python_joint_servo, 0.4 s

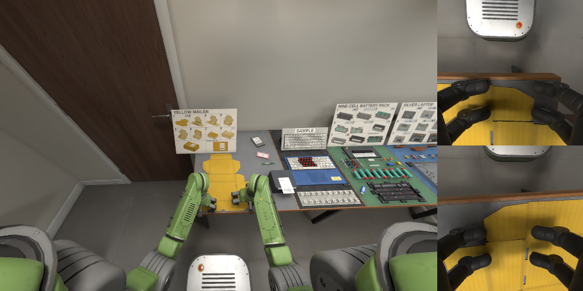R joints -5 -28 41 84 151 111 59, 410 -134 8, 10 14 -99, -2 99 14, 51, tips 18 -34 132, 18 32 130, -18 32 130, -18 -32 130. L joints -20 -13 25 89 133 134 61, 373 79 2, -10 -1 -100, -1 100 -1, 48, tips 18 32 131, 18 -32 131, -18 -32 130, -18 35 132. Torso joints 786. Base. Camera 110 -1 810, 66 -1 -75, -1 -100 0
right.servo_j([-0.096, -0.484, 0.724, 1.474, 2.635, 1.945, 1.028])
right.gripper.move(0.051)
right.move_thumb(0.018, -0.034, 0.132)
right.move_index(0.018, 0.032, 0.130)
right.move_middle(-0.018, 0.032, 0.130)
right.move_ring(-0.018, -0.032, 0.130)
left.servo_j([-0.350, -0.231, 0.429, 1.560, 2.318, 2.340, 1.071])
left.gripper.move(0.048)
left.move_thumb(0.018, 0.032, 0.131)
left.move_index(0.018, -0.032, 0.131)
left.move_middle(-0.018, -0.032, 0.130)
left.move_ring(-0.018, 0.035, 0.132)
torso.move(0.786)
base.move(0.000, 0.000, 0.000)

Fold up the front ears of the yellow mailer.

right.servo_j([-0.115, -0.510, 0.765, 1.559, 2.638, 2.026, 1.207])
right.gripper.move(0.045)
right.move_thumb(0.018, -0.029, 0.130)
left.servo_j([-0.355, -0.223, 0.426, 1.547, 2.310, 2.344, 1.075])
left.move_middle(-0.018, -0.032, 0.131)
left.move_ring(-0.018, 0.029, 0.131)
